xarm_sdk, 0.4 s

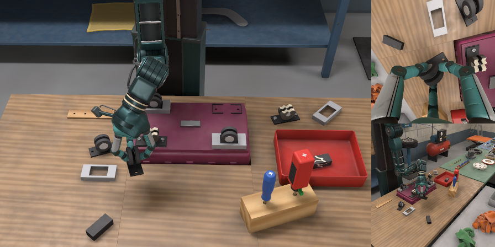R 398 26 145, 5 -5 -100, -83 55 -7, 28, tips 0 -21 152, 18 10 150, -22 13 151. Base. Camera 1164 353 1096, -68 -16 -72, -22 98 -1
arm.set_servo_cartesian([397.8, 26.2, 144.7, -176.0, -0.7, -123.5])
arm.set_gripper_position(160)
arm.move_thumb(0.0, -21.0, 152.0)
arm.move_index(17.6, 10.1, 150.3)
arm.move_middle(-22.0, 12.7, 151.2)
base.move(0.0, 0.0, 0.0)

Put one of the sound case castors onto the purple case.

arm.set_servo_cartesian([328.9, 86.7, 157.8, -175.3, -1.5, -105.5])
arm.set_gripper_position(76)
arm.move_thumb(0.0, 5.0, 136.7)
arm.move_index(-6.4, -4.9, 135.3)
arm.move_middle(6.0, -7.8, 132.2)
base.move(-0.1, 0.0, 0.0)
